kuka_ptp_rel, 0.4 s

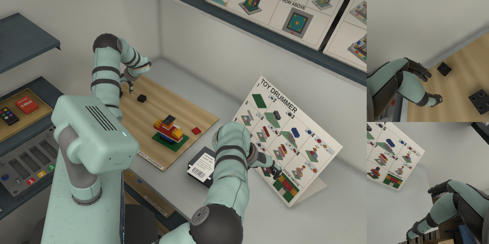R joints 135 28 -101 92 -107 78 -111, 461 86 326, 0 0 -100, 100 0 0, 81, tips 13 -10 103, 18 89 104, 3 90 105. L joints 9 119 -78 85 -91 61 -67, 54 750 90, 1 -1 -100, 89 -45 1, 42, tips 13 -12 105, 18 -67 105, 3 -67 105. Torso joints 299. Base. Camera 194 -455 1140, 7 68 -73, 100 -9 1

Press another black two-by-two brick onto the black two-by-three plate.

R: PTP_REL {A1 -0.04, A2 0.14, A3 -0.01, A4 0.11, A5 -0.03, A6 -0.06, A7 0.02}
L: PTP_REL {A1 -2.16, A2 -10.64, A3 -4.08, A4 -19.80, A5 10.61, A6 -1.27, A7 -11.88}
L: GRIP(42.3)
